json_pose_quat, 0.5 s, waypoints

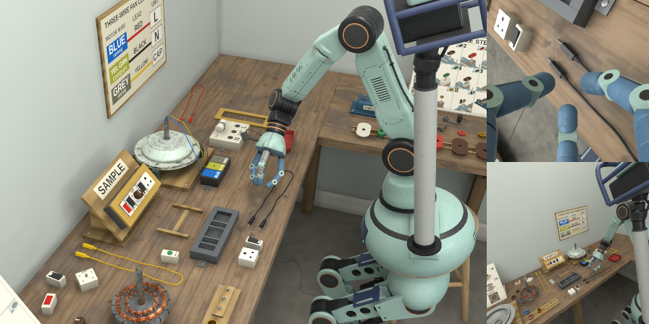R 359 102 873, 7 70 -71, -8 -71 -70, 26, tips 0 -21 147, 18 10 147, -18 10 147. Base. Camera 86 1452 1894, 20 -80 -57, -96 -26 3
{"arm": {"position": [0.359, 0.102, 0.873], "rotation": [0.380, -0.923, 0.048, -0.016], "gripper": 0.026, "thumb": [0.000, -0.021, 0.147], "index": [0.018, 0.010, 0.147], "middle": [-0.018, 0.010, 0.147]}, "base": [0.000, 0.000, 0.000]}

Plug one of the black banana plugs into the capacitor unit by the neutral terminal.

{"arm": {"position": [0.361, 0.134, 0.843], "rotation": [0.380, -0.923, 0.048, -0.018], "thumb": [0.000, -0.022, 0.147], "index": [0.018, 0.011, 0.146], "middle": [-0.018, 0.011, 0.146]}}
